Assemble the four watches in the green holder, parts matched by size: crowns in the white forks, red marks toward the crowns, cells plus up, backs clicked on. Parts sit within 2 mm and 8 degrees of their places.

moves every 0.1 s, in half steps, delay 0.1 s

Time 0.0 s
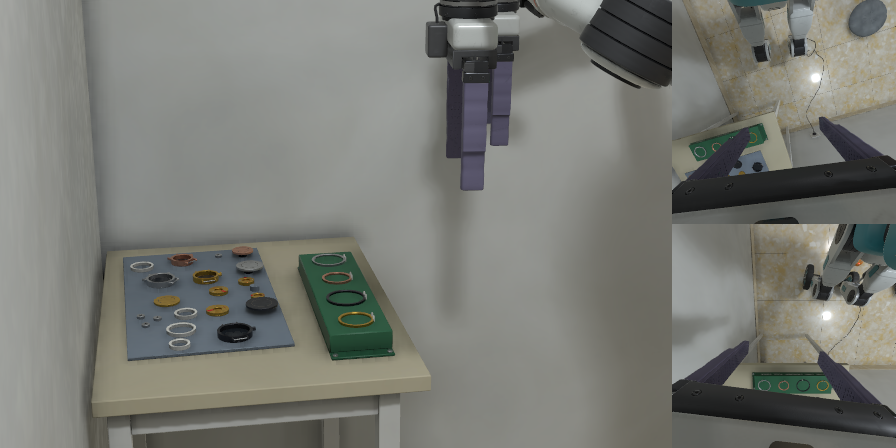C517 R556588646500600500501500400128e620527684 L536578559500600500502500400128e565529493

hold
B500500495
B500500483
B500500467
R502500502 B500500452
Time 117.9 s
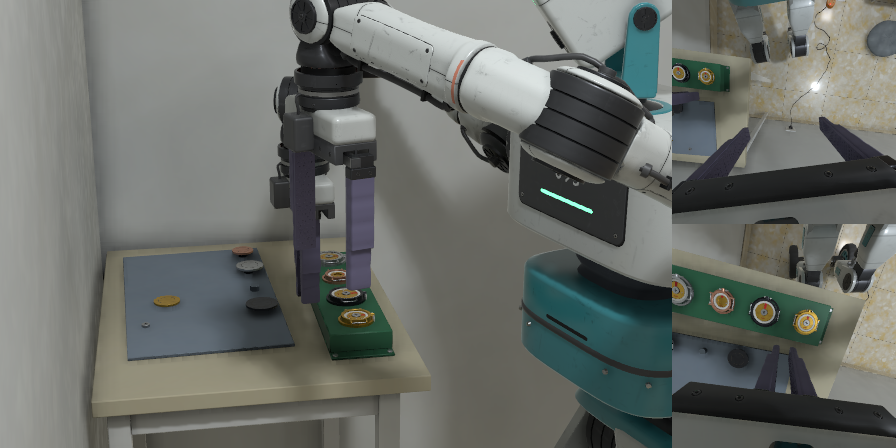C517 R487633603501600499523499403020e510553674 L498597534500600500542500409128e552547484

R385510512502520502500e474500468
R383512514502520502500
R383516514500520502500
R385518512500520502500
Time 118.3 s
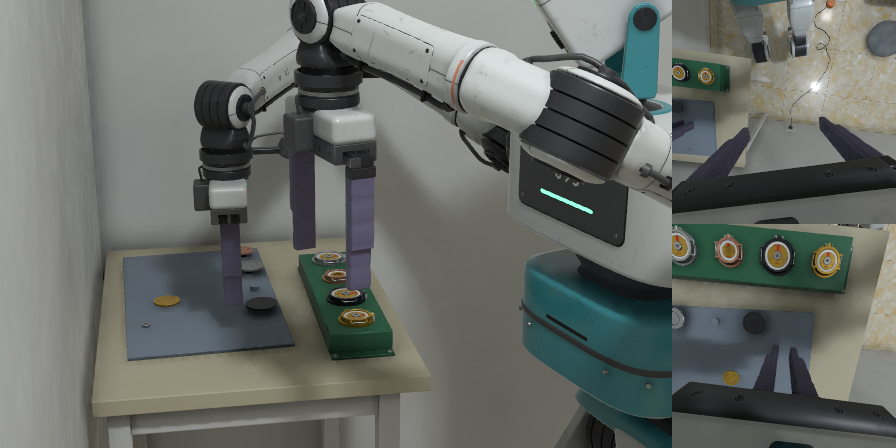C517 R461636606501600500508500400020e504553667 L498597533500600500542500409128e552547484

R393516511500518502500
R405514510500516504500
R423512507500512504500
R446510504500508502500
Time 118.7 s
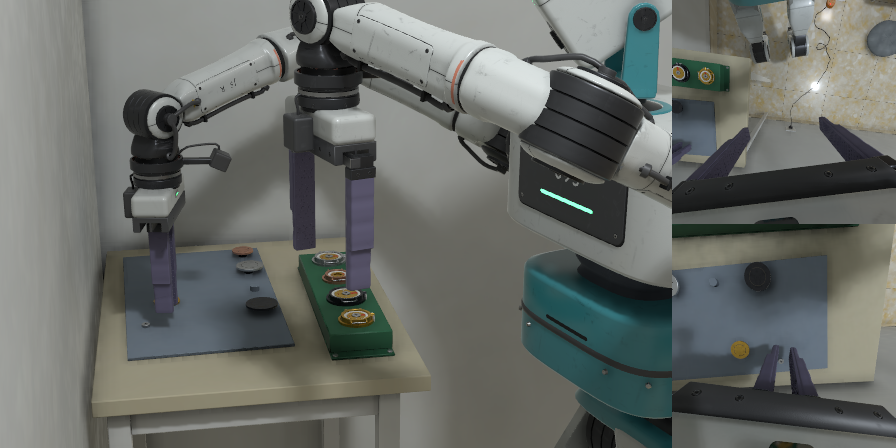C517 R439639609501600500495500400020e497556655 L498597533500600500542500409128e552547484

R472504502
R492500499
hold
hold
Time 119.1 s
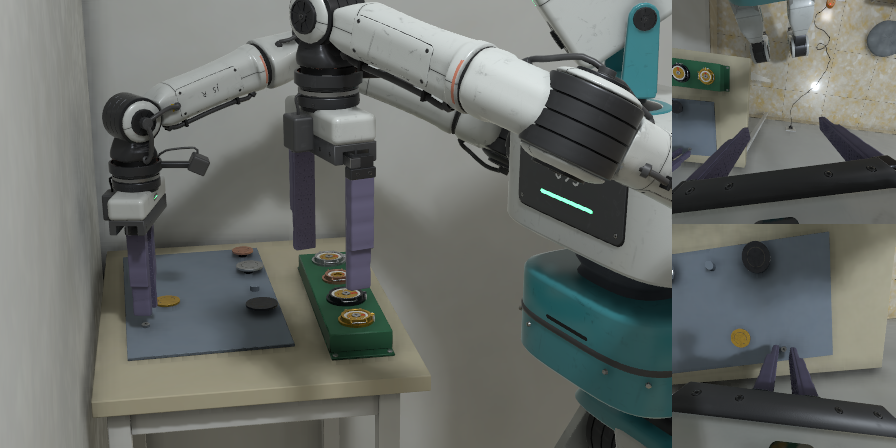C517 R433640609500600500492500400020e494558651 L498597534500600500542500409128e552547484

hold
R498516500
R498528500
R498526500
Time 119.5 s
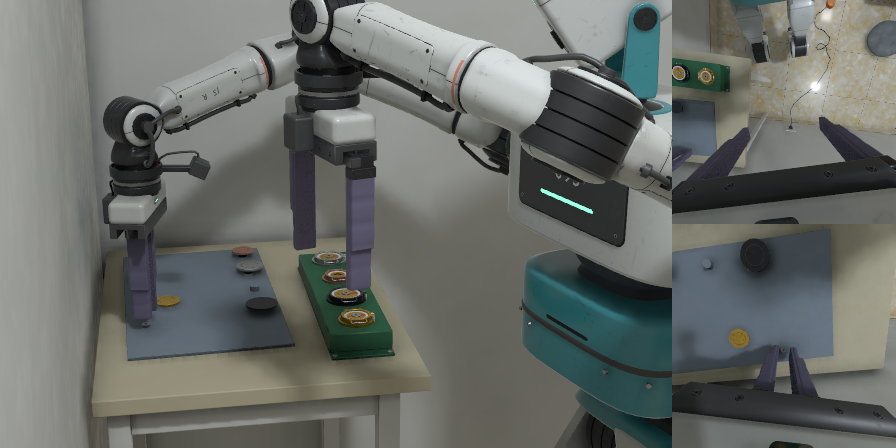C517 R433642609500600500492500400020e494558651 L498597533500600500542500409128e552547484

R500516500
R500508500
R500504500
R500502500
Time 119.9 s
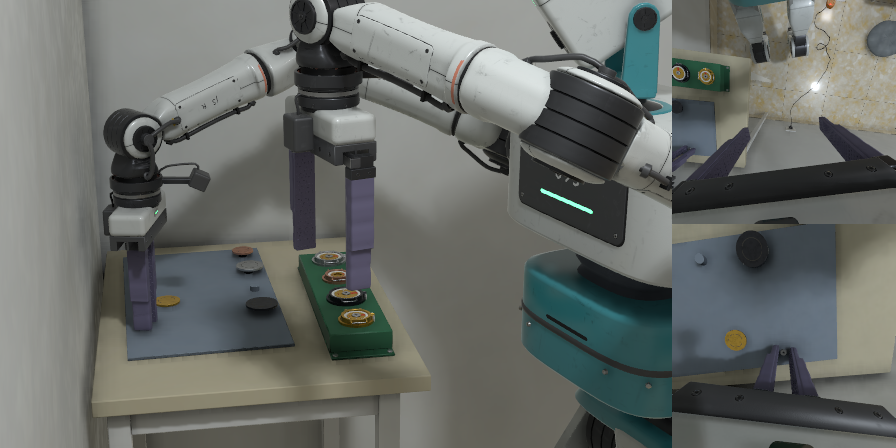C517 R433646609500600500492500400020e493559650 L498597533500600500542500409128e552547484

R500500500500500500489
hold
R500500500
hold
hold
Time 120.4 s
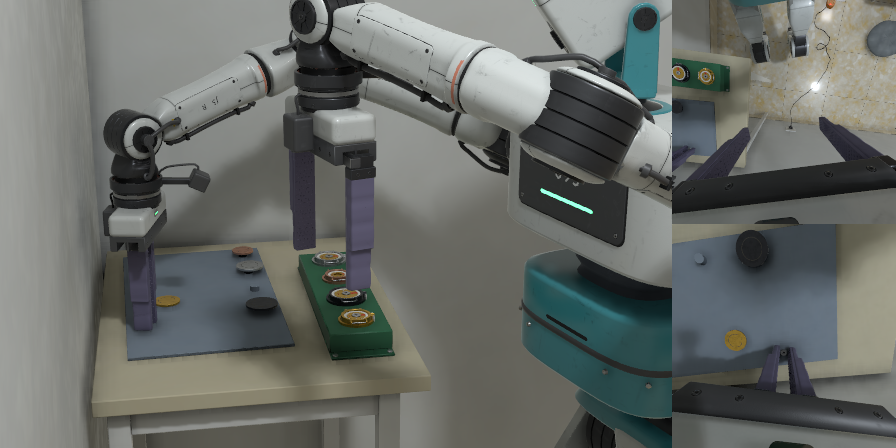C517 R433646609500600500492500400011e493559650 L498597533500600500542500409128e552547484

hold
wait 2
R500484500
R504468502
R522460507e516486527
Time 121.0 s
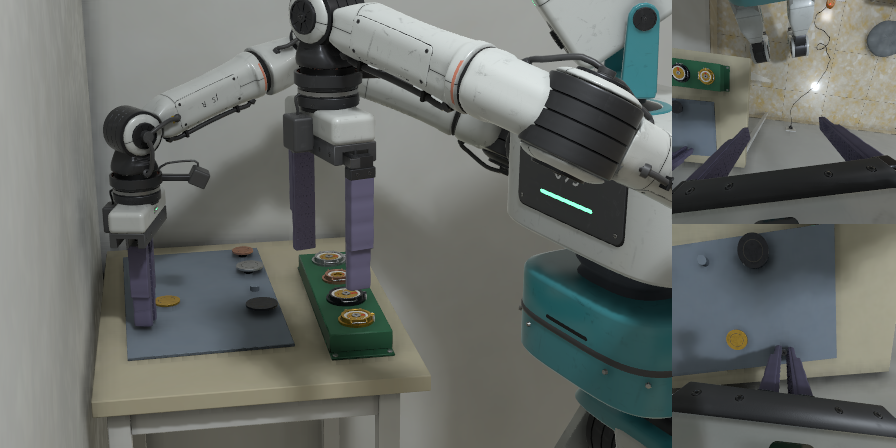C517 R433643609500600500492500400011e493559650 L498597533500600500542500409128e552547484

R543460519
R566462528
R586468536
R599476543
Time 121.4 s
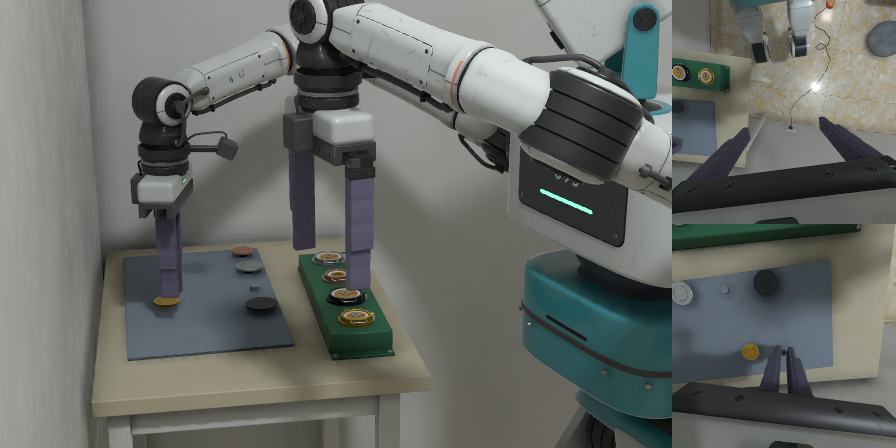C517 R445635614499600500492500400011e500555660 L498597533500600500542500409128e552548484

R605486545
R609494545e562546588
R611500546
R609502547
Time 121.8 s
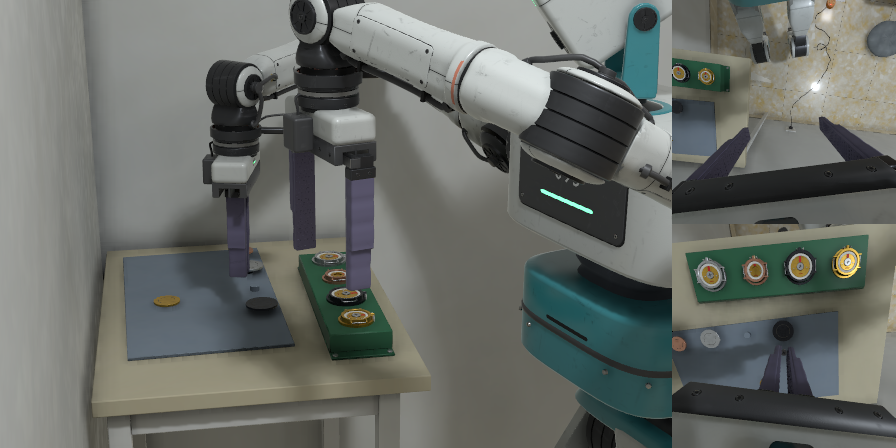C517 R468632624499600499492499400011e514559680 L498597533500600500542500409128e552548484

R607502545
R599500543
R590502538
R572502531e534588508
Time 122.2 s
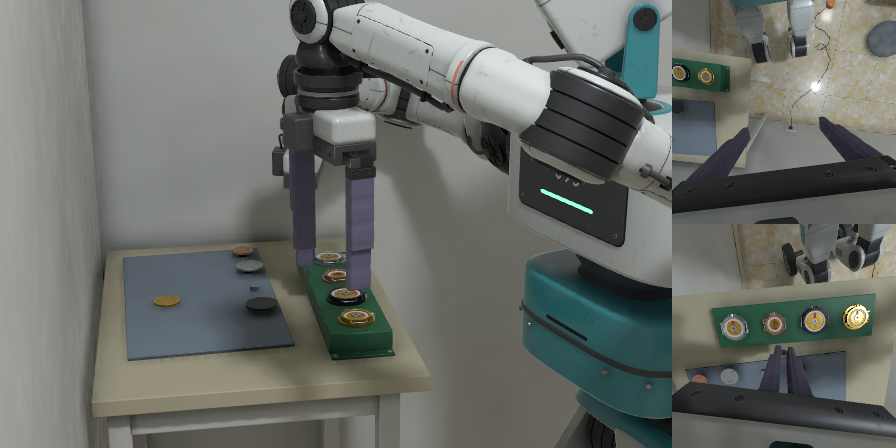C517 R490632633499600499492499400011e527584694 L498597534500600500542500409128e552548484

R553502524e530542506
R529500514e518508505
Re504498502
hold
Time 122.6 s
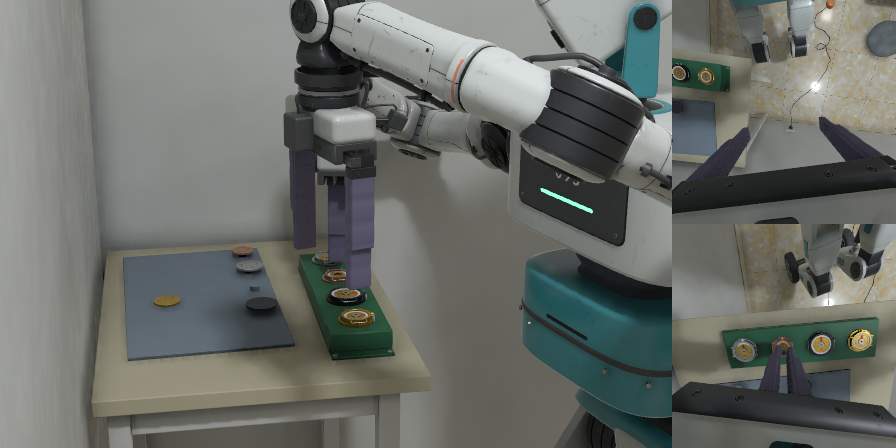C517 R500632637499600499492499400011e534597696 L498597534500600500542500409128e552547484

hold
hold
R500516500
R500528502e514504505
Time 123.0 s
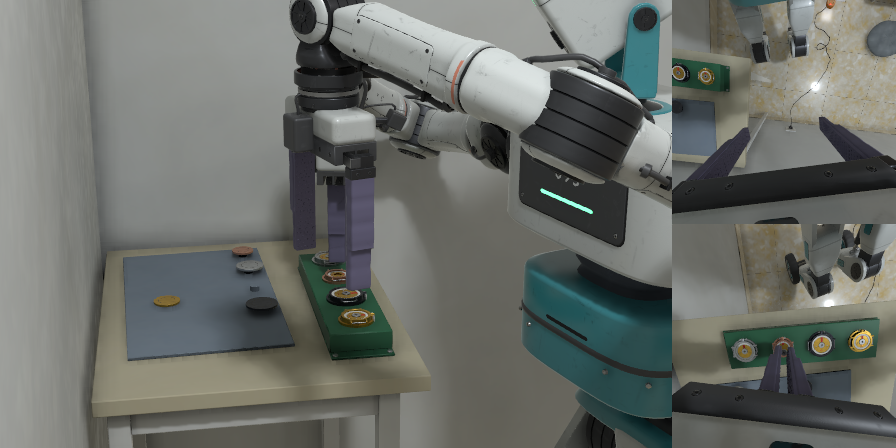C517 R499632637500600500492500400011e533597696 L498597533500600500542500409128e552547484

R500524502e514500505
R500516500
R500510500
R500506500500500500506
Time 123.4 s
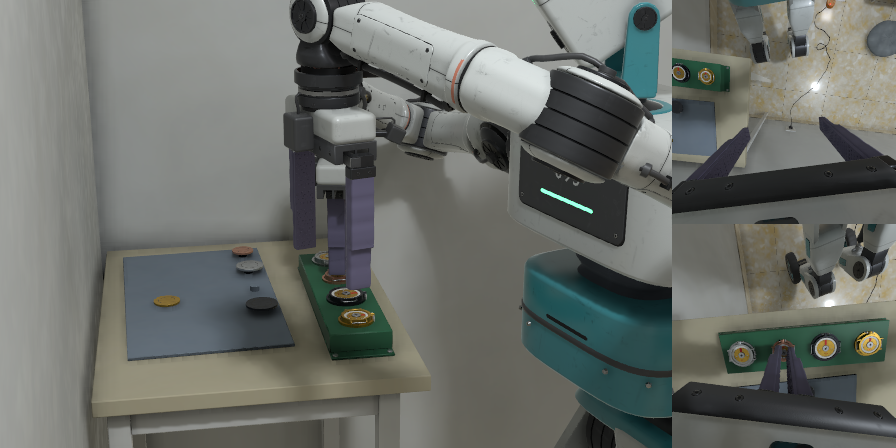C517 R500637637500600500492500400011e536598697 L498597534500600500542500409128e552547484

hold
hold
R500500500
hold
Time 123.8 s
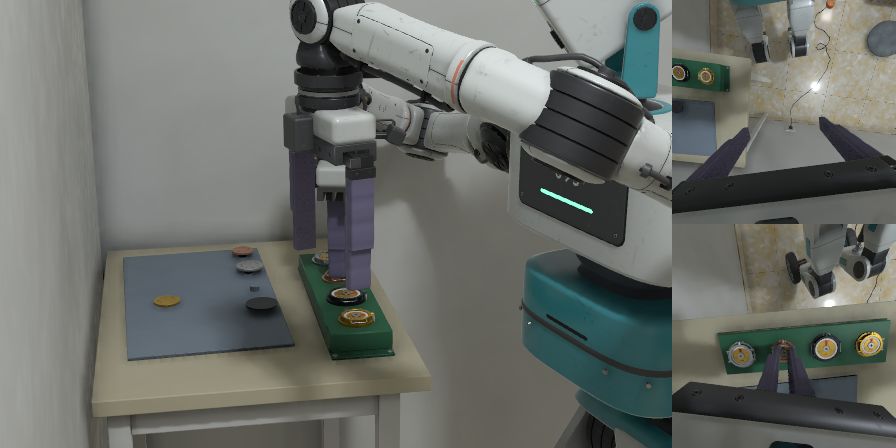C517 R500637637500600500492500400017e536598697 L498597533500600500542500409128e552547484

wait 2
R500494500
R500488498
R499492486
R498498476
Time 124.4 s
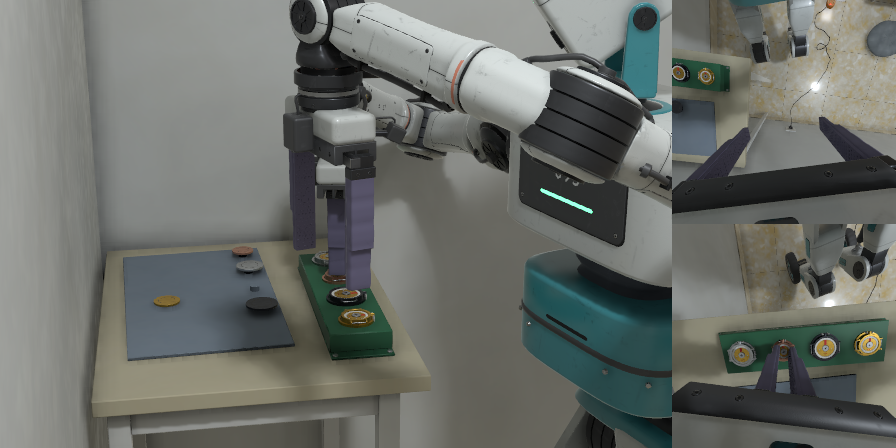C517 R500636637500600500492500400017e535598697 L498597533500600500542500409128e552547484

R499508484
R500516494
R500512500
hold
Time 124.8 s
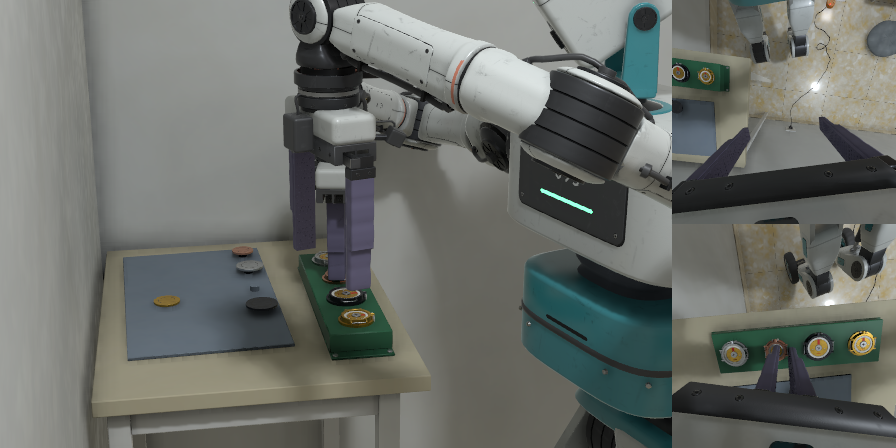C517 R499638634500600500492500400017e533594696 L498597533500600500542500409128e552547484

R500504500
hold
R500502500
R500492500
R496480500
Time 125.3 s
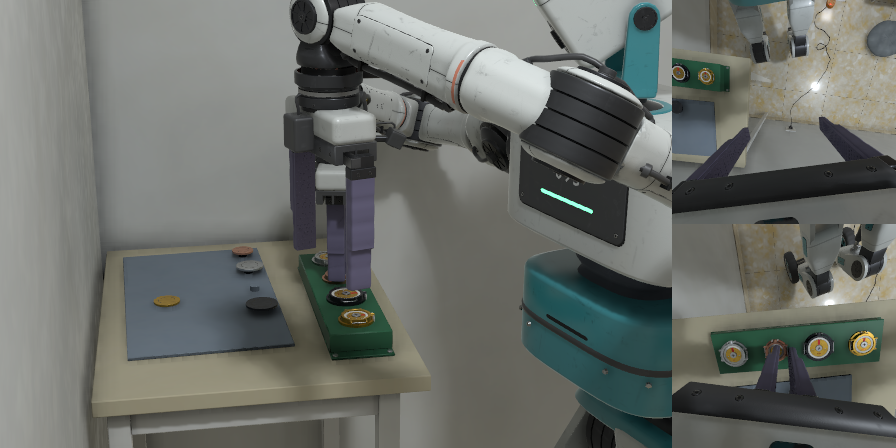C517 R499638634500600500492500400017e533594696 L498597533500600500542500409128e552547484

R480480493500496500500
R463488485500492500537
R441494476500488500500
R426496471500484500500
